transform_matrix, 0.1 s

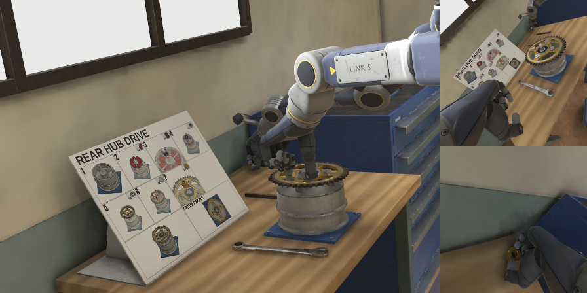R 684 -506 4, 20 11 -97, 49 -87 0, 14, tips 17 26 107, 17 66 108, 6 43 64, -9 41 57, -21 40 52. L 394 219 202, 0 0 -100, -76 65 0, 15, tips 18 -26 106, 17 -68 108, 6 -43 74, -10 -40 66, -21 -39 60. Base. Camera 171 1263 544, 32 -92 -24, -95 -29 -12
right matrix: 0.850 0.489 0.197 0.684 0.478 -0.872 0.106 -0.506 0.224 0.005 -0.975 0.004; gripper: 0.014; thumb: 0.017 0.026 0.107; index: 0.017 0.066 0.108; middle: 0.006 0.043 0.064; ring: -0.009 0.041 0.057; little: -0.021 0.040 0.052
left matrix: -0.647 -0.762 -0.001 0.394 -0.762 0.647 -0.001 0.219 0.001 0.000 -1.000 0.202; gripper: 0.015; thumb: 0.018 -0.026 0.106; index: 0.017 -0.068 0.108; middle: 0.006 -0.043 0.074; ring: -0.010 -0.040 0.066; little: -0.021 -0.039 0.060
base: 0.000 0.000 0.000

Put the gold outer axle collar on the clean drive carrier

right matrix: 0.841 0.504 0.194 0.682 0.492 -0.863 0.109 -0.502 0.223 0.004 -0.975 0.020; gripper: 0.000; thumb: 0.017 0.031 0.104; index: 0.018 0.059 0.105; middle: 0.006 0.044 0.063; ring: -0.010 0.042 0.056; little: -0.021 0.041 0.052
left matrix: -0.647 -0.762 -0.001 0.393 -0.762 0.647 -0.001 0.219 0.001 0.000 -1.000 0.202; index: 0.017 -0.068 0.107
